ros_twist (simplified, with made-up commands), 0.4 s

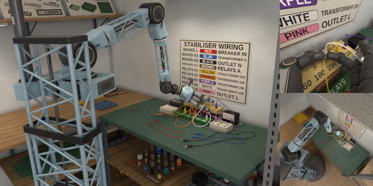R 751 -421 952, 46 -78 -41, -86 -51 0, 3, tips 0 -17 160, 30 94 177, 0 10 161, -30 94 176. Camera -857 -792 1505, 85 45 -29, 45 -89 -5

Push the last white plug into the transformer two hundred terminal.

twist: {linear: {x: 0.018, y: 0.012, z: 0.003}, angular: {x: 0.00, y: 0.00, z: 0.00}}
gripper: {position: 0.000}
thumb: {thumb_x: 0.000, thumb_y: 0.000, thumb_z: 0.000}
index: {index_x: 0.000, index_y: 0.000, index_z: 0.000}
middle: {middle_x: 0.000, middle_y: 0.000, middle_z: 0.000}
ring: {ring_x: 0.000, ring_y: 0.000, ring_z: 0.000}
